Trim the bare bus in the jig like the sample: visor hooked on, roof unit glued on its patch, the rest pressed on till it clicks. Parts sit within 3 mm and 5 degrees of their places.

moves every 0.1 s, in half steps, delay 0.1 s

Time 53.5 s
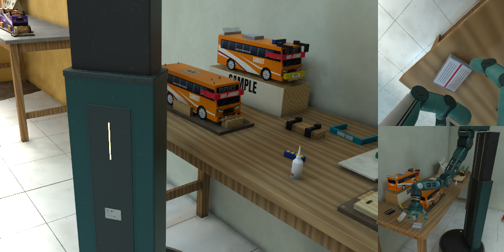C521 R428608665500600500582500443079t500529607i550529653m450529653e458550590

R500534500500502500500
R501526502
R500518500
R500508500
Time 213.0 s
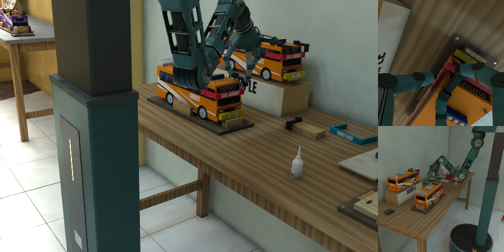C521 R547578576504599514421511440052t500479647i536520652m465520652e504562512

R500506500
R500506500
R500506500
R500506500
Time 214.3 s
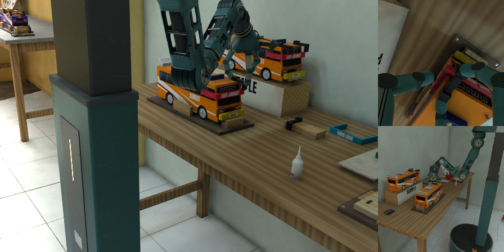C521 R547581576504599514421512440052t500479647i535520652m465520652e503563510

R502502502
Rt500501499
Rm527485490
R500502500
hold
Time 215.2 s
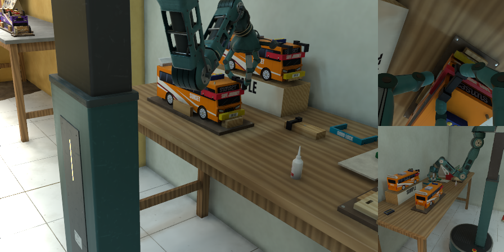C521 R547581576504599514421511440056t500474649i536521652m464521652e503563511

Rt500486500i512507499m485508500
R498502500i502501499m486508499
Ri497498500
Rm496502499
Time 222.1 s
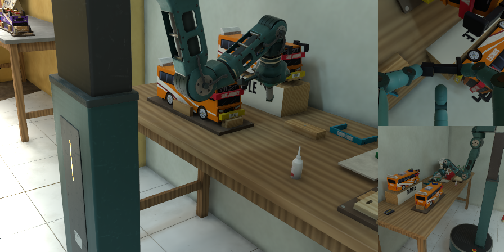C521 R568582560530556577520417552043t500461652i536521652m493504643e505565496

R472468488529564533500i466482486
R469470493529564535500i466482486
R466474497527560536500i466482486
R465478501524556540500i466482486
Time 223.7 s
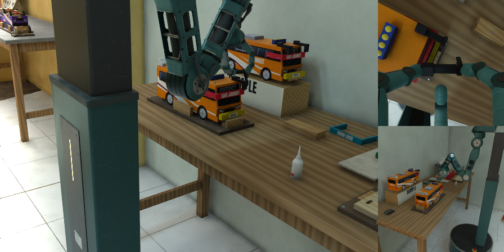C521 R535572554521597515550503413043t500461652i536521652m493504643e500566499

R446496510489552549500i466483486
R450506513486544542500i465483486
R466524509488528526500i465483486
R483536504492514511500i465483486
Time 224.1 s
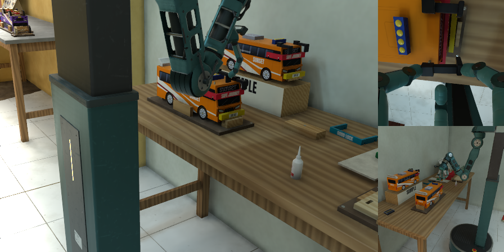C521 R523572556490599504515506401043t500461652i536521652m493504643e502565503

R494526499496504501500i465483486
Ri465483486
Ri465483486
Ri465483486
R500502500i465483486
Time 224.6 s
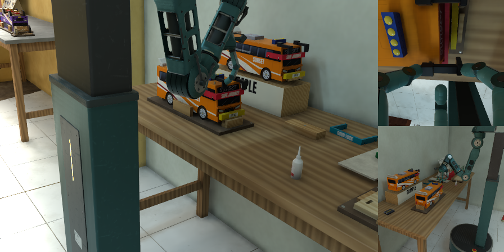C521 R522577556489599502511503401043t500461652i536521652m493504643e500565501

R500504500498500500500i465483486
R502504502i465483486
R502506502498500502500i465484486
R500508500i465484486
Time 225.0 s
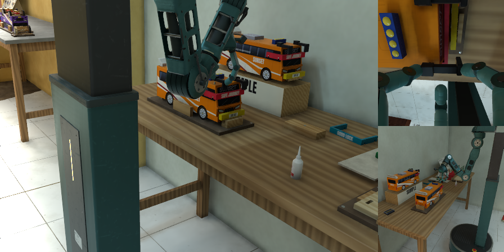C521 R522577557489599501511502401043t500461652i536521652m493504643e500565501

R500508500i465484486
R500506500i465484485
R500504500i465484485
R500506500i465484485
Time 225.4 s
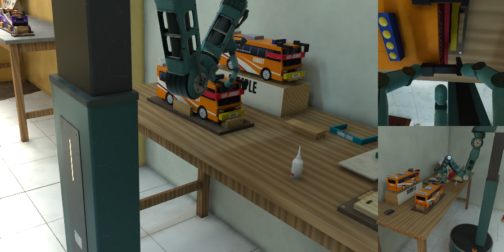C521 R522579557488599500511502401043t500461652i536521652m493504643e500565501

R500506500i465484486
R500506500i465484485
R500506500i465484485
R502506500i465484485
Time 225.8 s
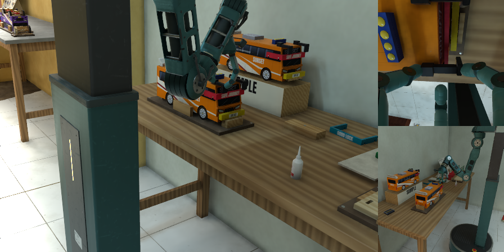C521 R522580557488599500511502401043t500461652i536521652m493504643e499566500

R502506500i465484486
R500508500i465484486
R500510502i465484486
R502510502i465484486
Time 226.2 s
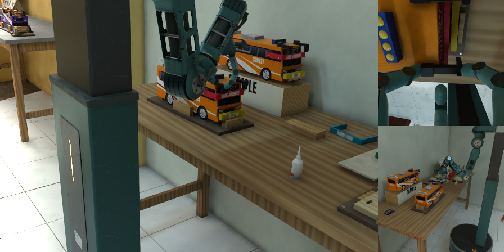C521 R522581556488599501511502401043t500461652i536521652m493504643e499566499

R502512500i465484486
R502514500i465484486
R502516502i465485486
R502500502i465485486
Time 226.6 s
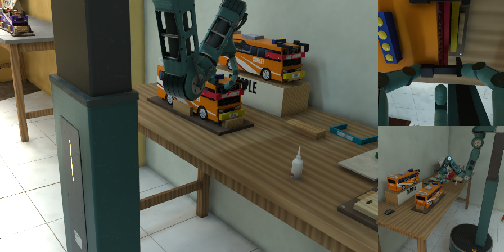C521 R522581556489599501511502401043t500461652i536521651m493504643e498566499

hold
hold
hold
hold
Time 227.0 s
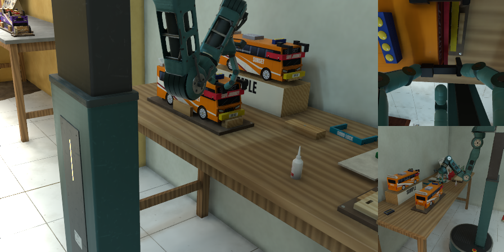C521 R522581556488599500512501401043t500460652i535520652m493504643e499566499

hold
Rt500490500i501501500m493504505
R502502502500502500500t500481500i513507501m487507507
Rt500479500i514508501m487507507
R500502502t500486499i514508500m487508505
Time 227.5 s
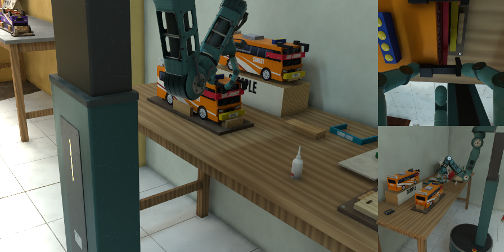C521 R522581556488599500511501401055t500452652i538522652m487508647e499566499

Rt500501500i504502499m486508504
Rt500508501i498499500m487507503
Rt500514500i496497500m488507501
Rt500506500m489506500
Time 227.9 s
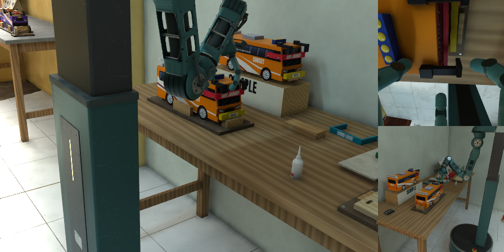C521 R522581557488599500511501401081t500445652i549528652m471517653e499566499

Rt500502500i498499500m490506500
Rt500496500m491505499
Rt500493500
Rt500492500m497502500
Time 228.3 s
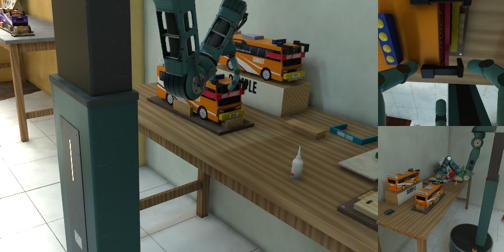C521 R522581557488599500511502401083t500451652i546526652m458524653e499566499

Rt500498500
R500496500t500502500
R500478500502500500500
R504456501506502501500
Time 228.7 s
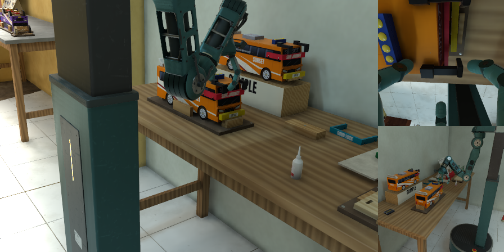C521 R522581557488599500511501401089t500446652i546526652m455526653e499566499

R516442500518512501500
R528442500528520502500
R520464499520516503500
R508488499508506501500
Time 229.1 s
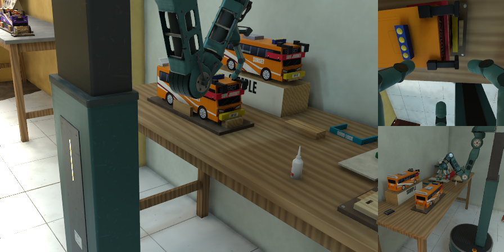C521 R525570557488598514503514401088t500448652i546526652m455526653e502565501

hold
hold
hold
hold
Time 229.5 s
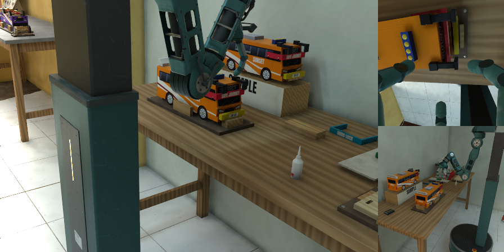C521 R526568557488598517500518402088t500448652i546526652m455526653e502565500

R524482502520518503500t500495500i505503500m495503500
R550464504540534506500t500489500i509505500m490506500
R557458500544536507500t500484500i513508500m486508500
R546462501540532506500t500483500i515509500m485509499
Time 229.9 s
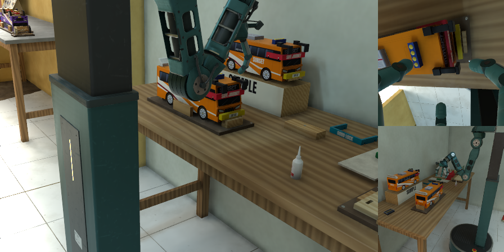C521 R532564558489594532487531406098t500442652i550529653m451529653e502566497

R536470501532526505500t500482500i516509500m485509499
R524480502522518503500t500487501i514508500m486508500
R512490502512508502500t500492500m491505500
R504496501t500495499
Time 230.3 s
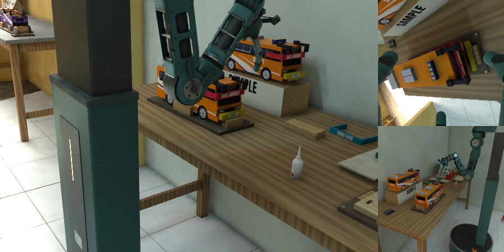C521 R540557559494583556469551420144t500420653i570540653m431540653e498567492

hold
Rt500499500
hold
hold
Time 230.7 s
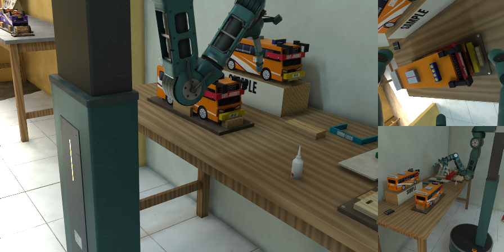C521 R540557559494582557468552421148t500415652i573542653m427542653e498567492

hold
hold
hold
hold
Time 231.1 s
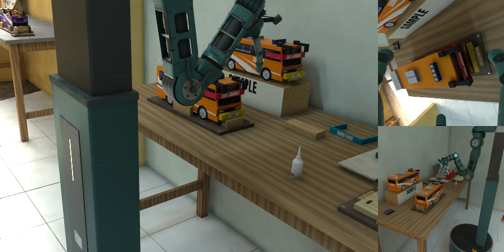C521 R540557559494582557468552421148t500416653i573542653m427542653e498567492

hold
hold
hold
hold
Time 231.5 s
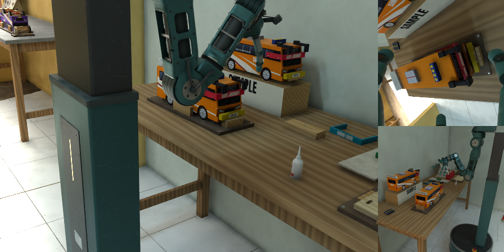C521 R540557559494582557468552421148t500416653i573542653m427542653e498567492

done
